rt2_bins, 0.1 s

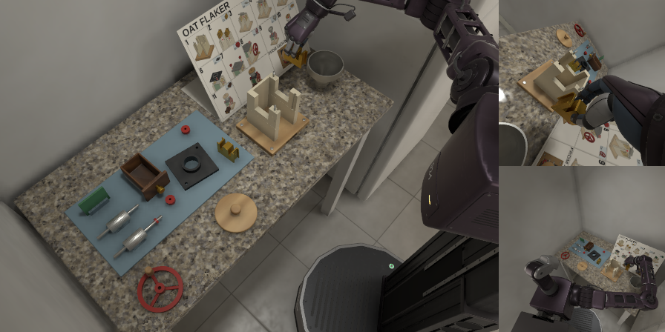R 454 -427 199, 16 -12 -98, 48 87 -2, 19, tips 12 23 104, 21 54 105, 6 55 105, -9 36 47, -18 35 43. Base. Camera 361 409 1001, 13 -48 -87, -96 -26 0

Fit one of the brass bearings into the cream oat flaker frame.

0 128 129 128 128 128 128 243 128 128 128 128 128 128 128 128 128 128 128 128 128 128 128 129 126 129
